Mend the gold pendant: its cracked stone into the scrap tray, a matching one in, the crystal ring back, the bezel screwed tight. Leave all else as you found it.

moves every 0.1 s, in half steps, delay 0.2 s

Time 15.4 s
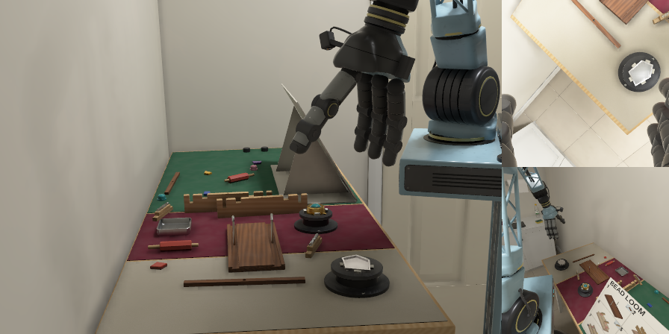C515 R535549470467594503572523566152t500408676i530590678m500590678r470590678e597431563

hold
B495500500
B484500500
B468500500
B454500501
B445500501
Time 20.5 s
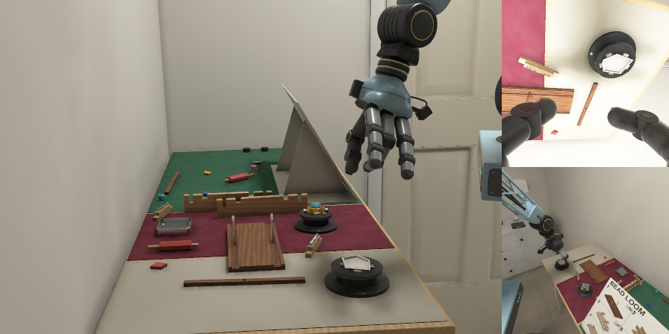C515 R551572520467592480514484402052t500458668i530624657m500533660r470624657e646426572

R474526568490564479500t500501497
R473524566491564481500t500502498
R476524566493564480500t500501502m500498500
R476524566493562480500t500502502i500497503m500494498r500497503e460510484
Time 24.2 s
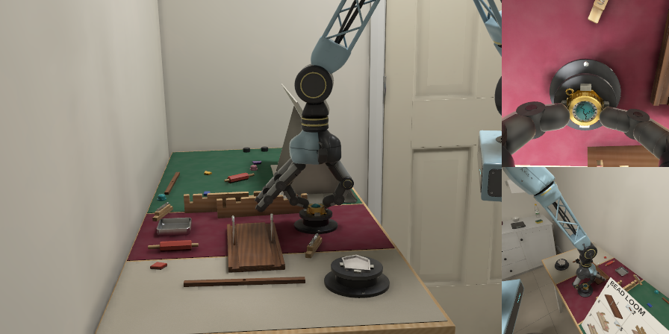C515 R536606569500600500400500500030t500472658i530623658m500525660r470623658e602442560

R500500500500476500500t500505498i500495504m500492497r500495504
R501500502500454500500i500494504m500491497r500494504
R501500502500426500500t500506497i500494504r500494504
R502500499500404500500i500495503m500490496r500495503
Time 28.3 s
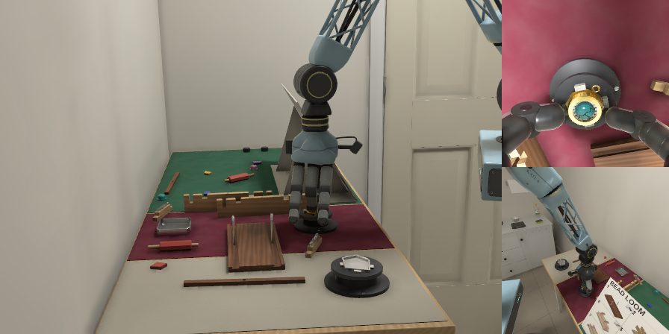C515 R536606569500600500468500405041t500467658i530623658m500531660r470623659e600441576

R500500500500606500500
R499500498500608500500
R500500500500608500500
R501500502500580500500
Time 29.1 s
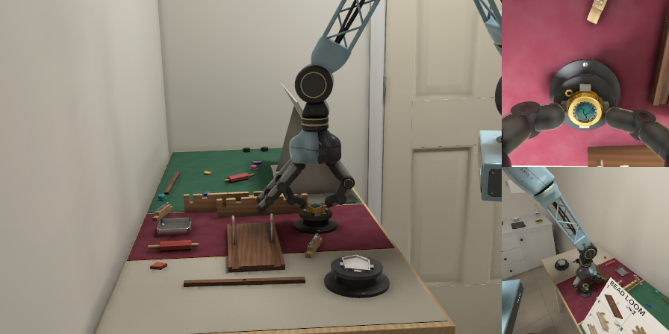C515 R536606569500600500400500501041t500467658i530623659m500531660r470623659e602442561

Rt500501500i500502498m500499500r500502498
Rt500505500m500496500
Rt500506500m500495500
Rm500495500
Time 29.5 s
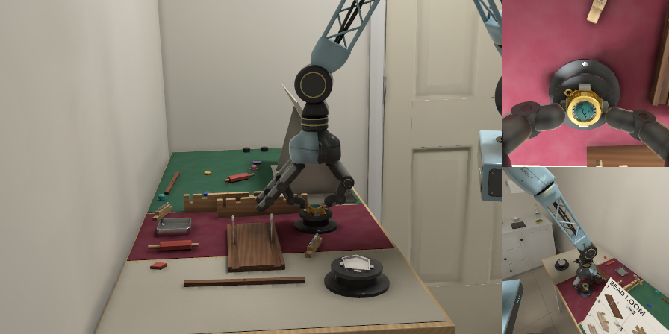C515 R536606569500600500400500499040t500467658i530622659m500530660r470623659e602442561

Rt500503500m500495500
R500500500t500498500m500495500
Rm500495500
R500502500500486500500t500502498i500502498m500495498r500502498
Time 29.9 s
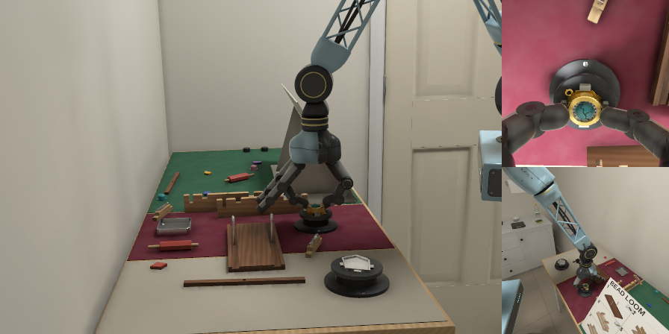C515 R536606569500600500400500499030t500471658i530622660m500525660r470622659e602442561

R503502500500464500500t500507496i500499501m500489494r500499501
R503500500500436500500t500512494i500495504m500482490r500495504
R503500500500410500500t500512494i500492506m500480489r500492506
R501500502500396500500t500514494i500491507m500479489r500491507
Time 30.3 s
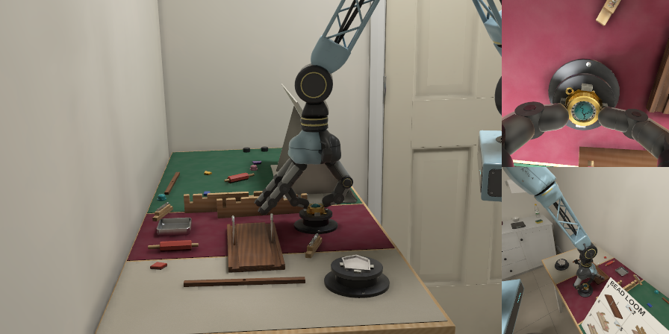C515 R536606569500600500402500483029t500471658i530621661m500524660r470621661e602442562

R501500502500392500500i500492506r500492506
R501500502500392500500i500492505r500492505e496498535
R501500502500392500500i500496503r500495503
R501500502500392500500t500513494i500497502r500496503
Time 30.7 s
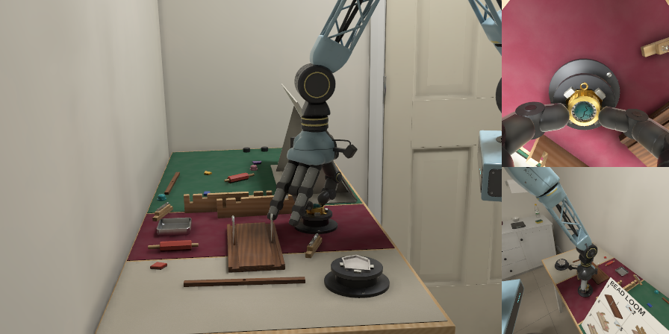C515 R536606569500600500439500421029t500471658i530611668m500524660r470611668e601441570

R500500503500392500500i500496502r500494503
R500500503500392500500i500499500r500496502
R498500501500392500500i500499501r500501499
R498500501500392500500i500496502m500478489
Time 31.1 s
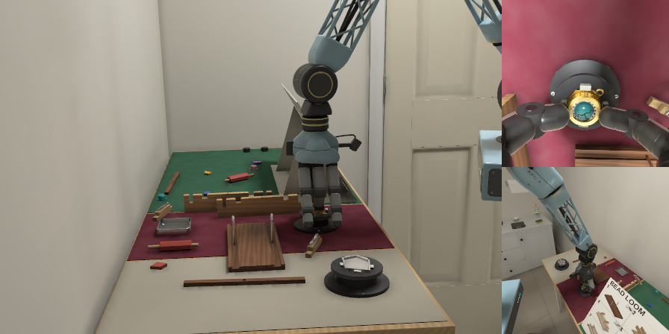C515 R536606569500600500512500401029t500472658i530605672m500524660r470604673e600441578

R498500501500392500500i500496502
R498500501498394501500i500502499e496506541
R498500501498394501500
R498500501500398500500
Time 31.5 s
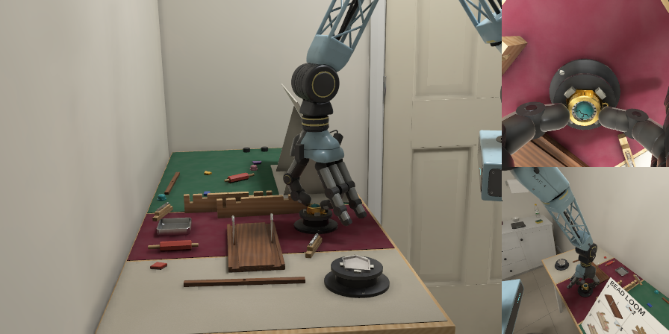C515 R536606569500600501579500438029t500472658i530598676m500524660r470603674e599442587

R496500501500430500500
hold
R497502500
hold
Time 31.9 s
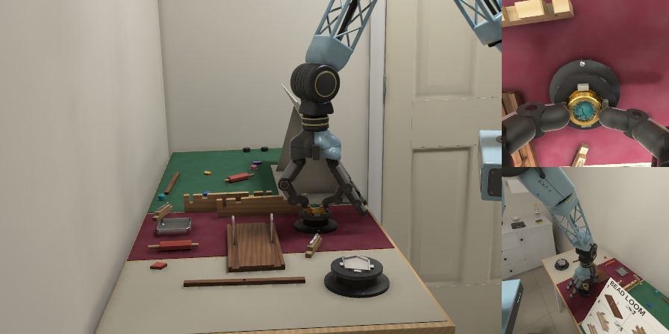C515 R536606569500600500600500493029t500472658i530606672m500524661r470603673e599443595

Rt500510495i500501499m500482491
R497500500500500500500t500504498i500501500m500493497r500502499
Rt500499500m500500501r500501500
Ri500501499m500501500
Rt500498500m500501500
Ri500498501m500501500r500499501
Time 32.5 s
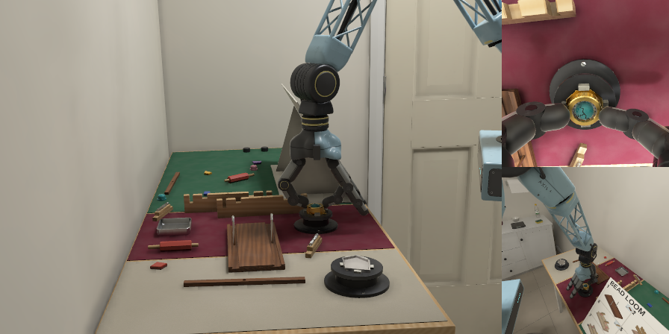C515 R536606569500600500600500494029t500472658i530605672m500524661r470603673e598443596

R499502498500504500500t500497500i500501500m500503500r500502499
R500500500500522500500t500495500i500507496m500507500r500508495
R500500500500544500500t500497500i500513491r500513491
R500500500500572500500i500509493m500504499r500510493
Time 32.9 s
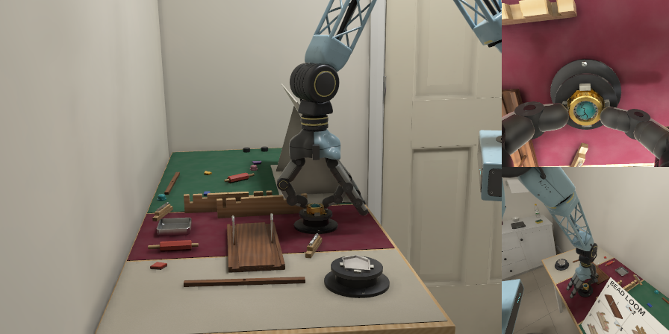C515 R536606569500600500600500493033t500470658i530605672m500526661r470604673e598443596

R500500500500594500500m500500499r500512491
R500500500500606500500i500505496r500509492
R500500500500608500500m500499500r500508493e506492449
R500500500500608500500i500507494r500505496
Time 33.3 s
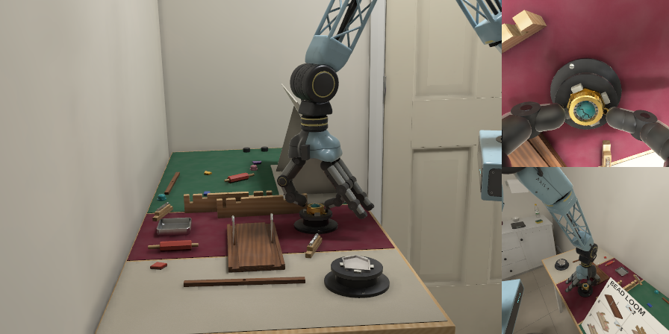C515 R536606569500600500585500448041t500467658i530613666m500532660r470616665e599442590

R500500500500608500500i500505496r500503497
R501500502502608499500i500505496r500505496
R501498502502606499500
R502498499500606500500i500505496
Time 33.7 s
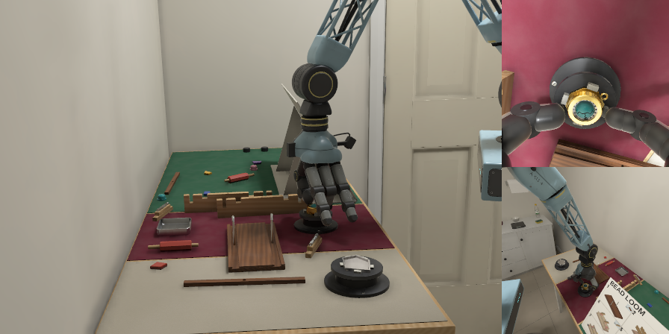C515 R536606569500600500523500403041t500467658i530617663m500531660r470621660e600441581

R500500500500606500500i500504496
R500500500500608500500
R500500500500608500500e503502452
R502500499500606500500
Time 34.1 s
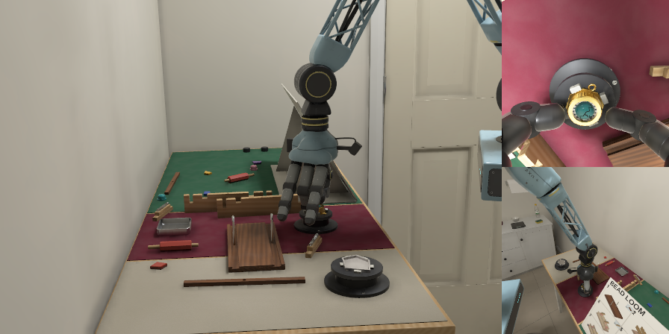C515 R536606569500600500449500414041t500467658i530623659m500531660r470624657e601441573

R500500500500606500500
R500500500500594500500
R500500500500556500500
hold
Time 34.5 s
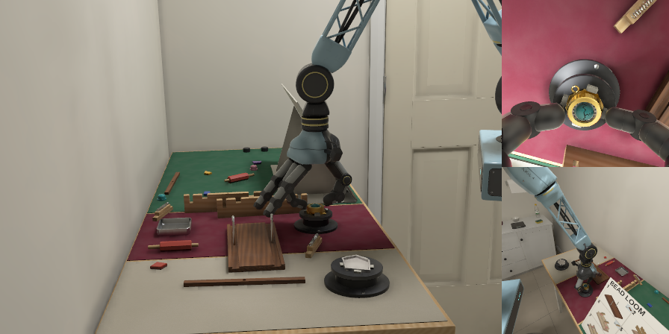C515 R536606569500600500403500475041t500467658i530625657m500531660r470624657e601441563

hold
hold
Rt500503500m500498500
Rt500506500m500495500
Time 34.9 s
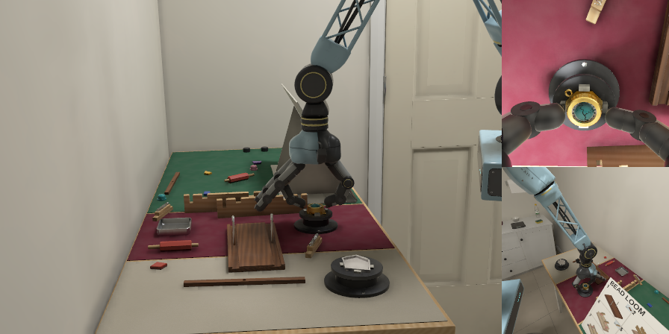C515 R536606569500600500400500500041t500467658i530625657m500531660r470624657e602442561

hold
Rm500495500
Rt500498500m500495500
R500500500500496500500m500495500
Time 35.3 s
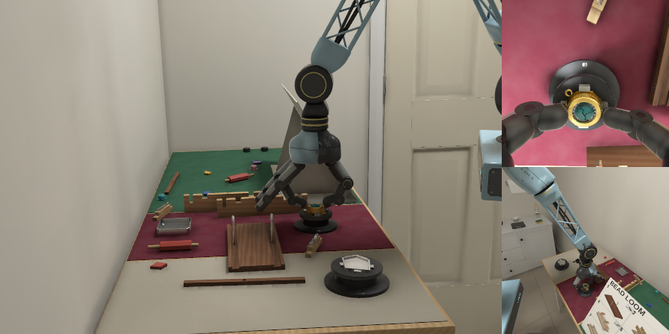C515 R536606569500600500400500500033t500471658i530625657m500527660r470624657e602442561

R500500500500476500500m500499500
R501500502500454500500t500502499i500498502m500497499r500499501
R501500502500426500500t500504499i500495505m500496498r500496503
R501500502500404500500t500505499i500493506m500495498r500495504e498498534
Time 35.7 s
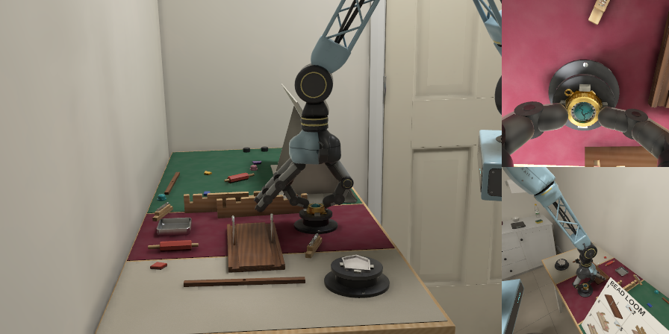C515 R536606569500600500400500493030t500470658i530625657m500523660r470624657e602442562

R501500502500394500500i500493506m500494498r500494505
R500500500500392500500t500505498i500495504m500492497r500492506
R500500500500392500500i500494504r500492506
R500500500500392500500t500506498i500495504m500490496r500492506
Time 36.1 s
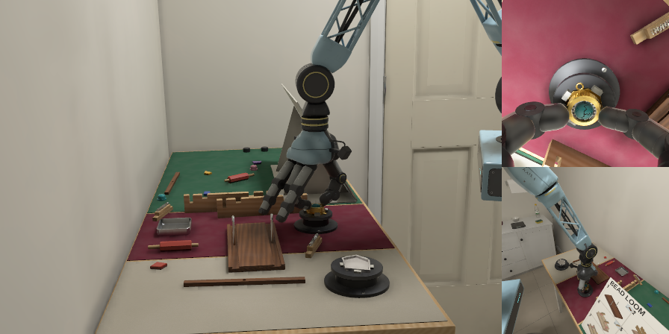C515 R536606569500600500424500435029t500471658i530618662m500524660r470619661e601441568

R500500503500394500500i500494504r500492505
R500500503500394500500t500507497i500494504m500489495r500493504
R500500503500394500500i500496502m500488495r500494503e496502538
R498500501500392500500t500507496i500495503m500487494r500493504
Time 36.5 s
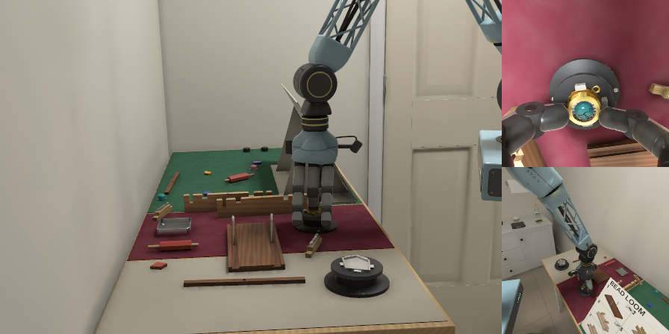C515 R536606569500600500501500400029t500472658i530611668m500524660r470608669e600441580

R498500501500392500500i500493504r500492504
R498500501500394500500i500492504r500492504
R498500501500394500500
R498500501500394500500i500495503r500497502e494508542
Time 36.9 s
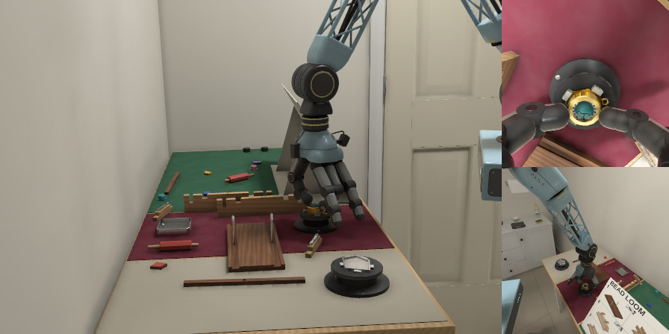C515 R536606569500600500564500423029t500472658i530605671m500524660r470601673e599441586

R497500503498408501500i500495502r500498501
R496500501498448501500
hold
R497500500
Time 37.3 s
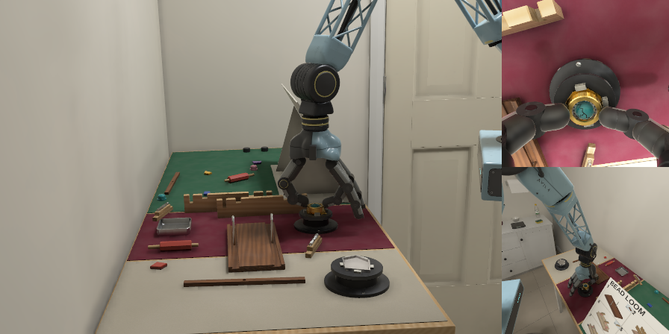C515 R536606569500600500600500492029t500472658i530596676m500524660r470595676e598443596

hold
Rt500504498m500492497
Rt500501500m500498500
Rt500499500m500501500
hold
Rt500498500m500501500
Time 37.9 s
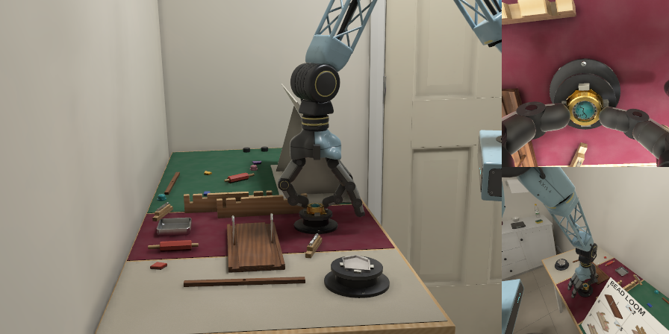C515 R536606569500600500600500494029t500472658i530595676m500525660r470595676e599443596

R500500500500500500500t500498500m500501500
R500500500500508500500t500495500m500504500
R500500500500530500500t500496500i500513493m500506500r500514493
R500500500500556500500i500520489m500504500r500520489
R500500500500584500500t500499500i500518490r500519488
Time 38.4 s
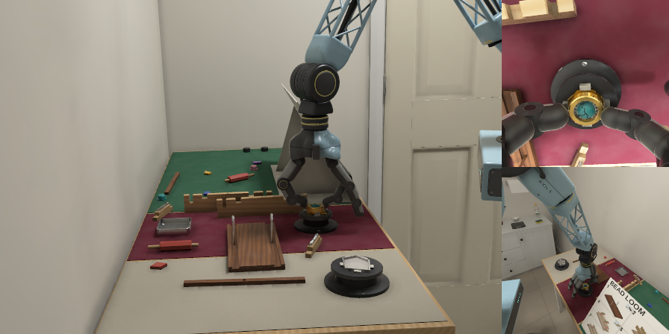C515 R536606569500600500599500489036t500469658i530595676m500528661r470595676e599443595

R500500500500600500500i500514490r500514490
R500500500500606500500i500511491r500511491e504494449
R500500500500608500500i500509493r500508493
R500500500500608500500r500505496
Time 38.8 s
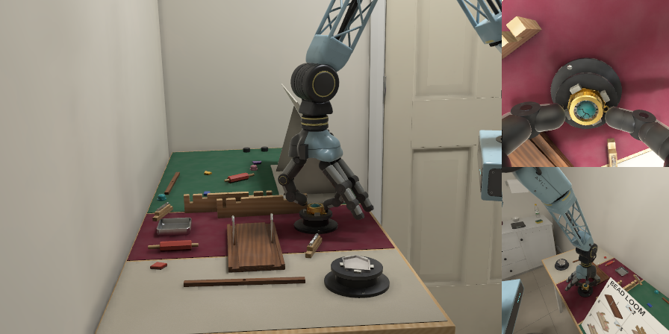C515 R536606569500600500581500441040t500467658i530615665m500531661r470616664e599442589

R501500502500608497500i500502498r500503498
R501500502499606498500
R500500500500606500500i500501499
R502500499500606500500i500503497
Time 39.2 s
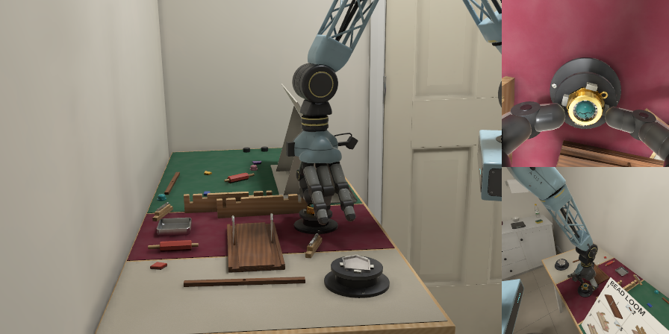C515 R536606569500600500516500401041t500467658i530624657m500531661r470625657e600441580

R502498499500608500500i500503497e508500451
R500500500502608499500i500504496
R500500500502606499500i500503497
R500500500500606500500i500503497
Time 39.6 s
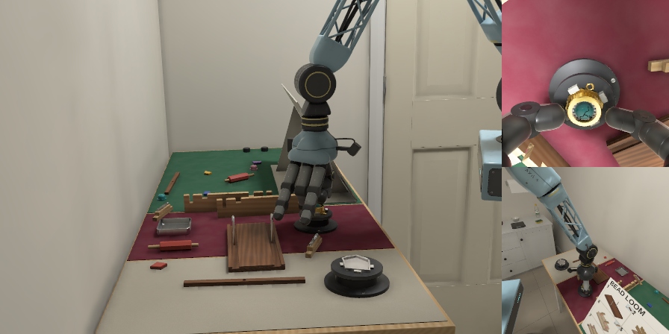C515 R536606569500600500442499419041t500467658i530621660m500531661r470624658e601441572

R501500502500606500500
R500500500500580500500
R499500498500538500500i500503497
Ri500503497
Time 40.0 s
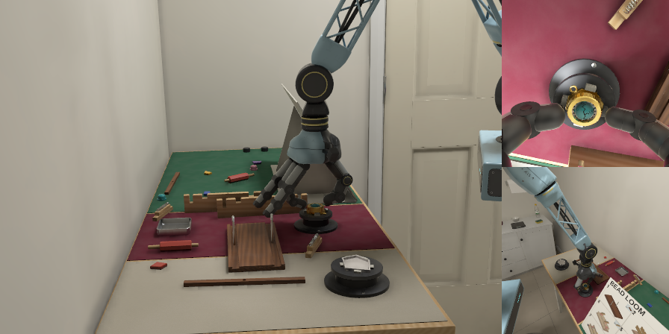C515 R536606569500600500401500483041t500467658i530619662m500531661r470624658e602441563

R501500502i500503497
Ri500503497
hold
Rt500503500i500508493m500497499
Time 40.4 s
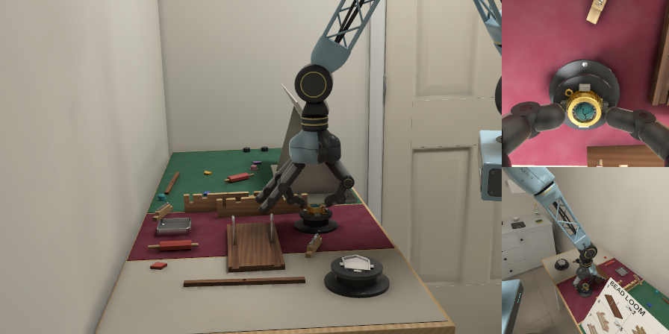C515 R536606569500600500400500500041t500467658i530617664m500531661r470624658e602442561

Rt500506500m500494499
hold
Rm500495500
Rt500498500m500495500
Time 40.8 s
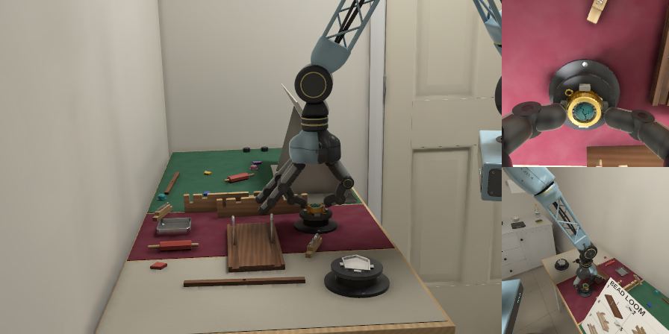C515 R536606569500600500400500499036t500469658i530619662m500528660r470624658e602442561

hold
R500500500500494500500t500501499m500497499
R500500500500476500500t500503499i500501499m500497498r500498502
R503500500500450500500t500504499i500499501m500495498r500496503
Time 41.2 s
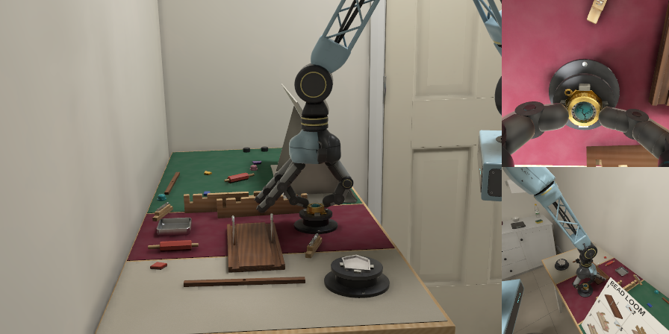C515 R536606569500600500400500499030t500470658i530621660m500524660r470624658e602442561

R501500502500422500500t500504499i500498501r500495504
R501500502500402500500t500505499i500498502m500493498r500495504e496496532
R500500500500394500500t500505498i500497502m500492497r500492506
R500500500500394500500i500493505m500491497r500492506
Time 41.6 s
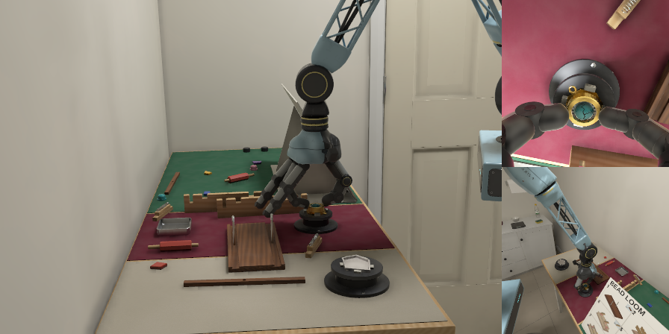C515 R536606569500600500406500467030t500471658i530619662m500524660r470620661e601441565

R500500503500394500500t500506498m500490496r500492505
R500500503500392500500t500506497i500492505r500493505
R498500501500392500500t500507497i500492505m500489495r500493504
R498500501500392500500i500492505m500488495r500492504
